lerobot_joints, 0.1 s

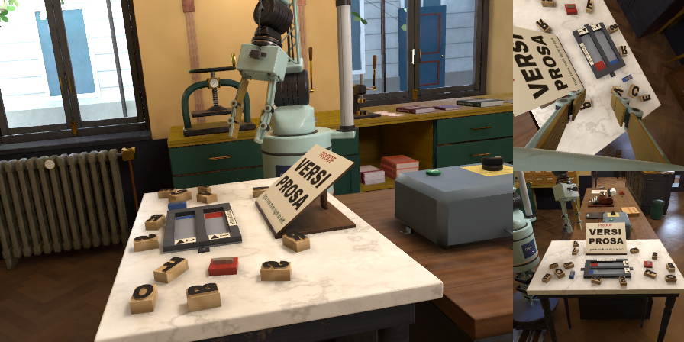R joints -7 14 139 -56 18 -112, 586 -17 197, 32 -22 -92, -17 -97 17, 67. Torso joints 196. Base. Camera 1707 354 356, -93 -29 -23, -28 96 -8
{"j1.pos": -7.1, "j2.pos": 13.5, "j3.pos": 139.1, "j4.pos": -56.1, "j5.pos": 17.8, "j6.pos": -111.9, "grip.pos": 38, "t1.pos": 195.6, "forward.pos": 0.0, "left.pos": 0.0, "turn_left.pos": 0.0}

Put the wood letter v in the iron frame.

{"j1.pos": -5.2, "j2.pos": 15.5, "j3.pos": 140.8, "j4.pos": -74.8, "j5.pos": 16.8, "j6.pos": -91.3, "grip.pos": 38, "t1.pos": 195.7, "forward.pos": 0.0, "left.pos": 0.0, "turn_left.pos": 0.0}
